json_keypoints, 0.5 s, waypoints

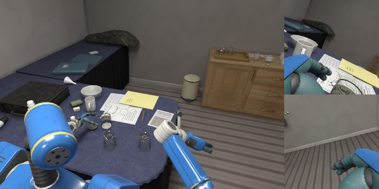R 425 -491 1207, 79 -17 -59, -34 -92 -18, 96, tips 15 -12 123, 21 106 124, 4 106 125. L 711 192 955, 53 -75 -40, -83 -56 -6, 96, tips 15 12 123, 21 -106 124, 4 -106 125. Base. Camera -256 -407 1821, 83 22 -51, 27 -96 2
{"right": {"points": [330.1, -469.7, 1277.7, 444.4, -437.0, 1217.5, 405.2, -544.2, 1196.6], "thumb": [15.0, -12.0, 123.1], "index": [21.2, 105.6, 124.3], "middle": [4.0, 106.3, 125.3]}, "left": {"points": [647.3, 281.4, 1002.8, 663.4, 159.4, 951.5, 759.3, 224.3, 958.4], "thumb": [15.2, 12.0, 123.1], "index": [21.2, -105.7, 124.2], "middle": [4.1, -106.2, 125.3]}, "base": [0.0, 0.0, 0.000]}

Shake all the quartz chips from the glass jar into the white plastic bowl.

{"right": {"points": [330.2, -469.7, 1277.7, 444.5, -437.0, 1217.4, 405.2, -544.2, 1196.6]}, "left": {"points": [661.4, 293.3, 955.5, 693.0, 172.0, 910.4, 779.0, 249.9, 910.2], "index": [21.2, -105.6, 124.3], "middle": [4.1, -106.1, 125.3]}, "base": [0.0, -0.1, 0.000]}
